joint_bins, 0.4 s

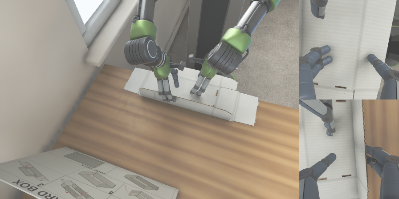R joints -13 10 64 24 -101 3, 450 -42 55, 15 37 -92, 99 0 16, 55, tips 0 -36 145, 12 37 147, -12 36 147. L joints -20 2 66 25 -99 11, 363 32 18, 7 -30 -95, -100 -1 -7, 76, tips 0 48 146, 12 -47 147, -12 -42 144. Torso joints 826. Base. Camera 871 96 704, -47 -27 -84, -36 93 -10

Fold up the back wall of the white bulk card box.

123 110 146 128 138 131 106 128 128 128 128 128 128 128 128 128 128 128 128 128 128 128 158 128 128 128 128 128 128 128 128 128 128 128 128 128
